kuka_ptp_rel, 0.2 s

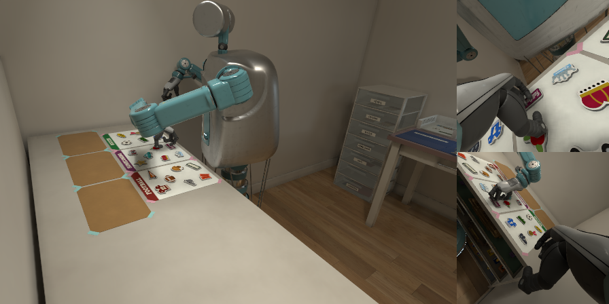R joints -29 45 60 133 92 -89 -33, 286 -410 132, 0 0 -100, 76 65 1, 28, tips 16 17 106, 16 77 108, 6 43 74. L joints 76 1 -93 84 103 -73 -76, 312 -87 4, 0 0 -100, 89 45 0, 19, tips 17 -23 107, 17 -71 107, 7 -43 74. Torso joints 261. Base. Camera 282 1113 535, -20 -89 -41, -98 19 7

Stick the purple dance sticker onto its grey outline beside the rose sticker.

R: PTP_REL {A1 0.00, A2 -0.02, A3 -0.01, A4 -0.23, A5 0.04, A6 0.00, A7 -0.22}
R: GRIP(27.6)
L: PTP_REL {A1 -0.46, A2 1.50, A3 -0.32, A4 2.21, A5 -0.72, A6 0.49, A7 0.70}
L: GRIP(19.4)
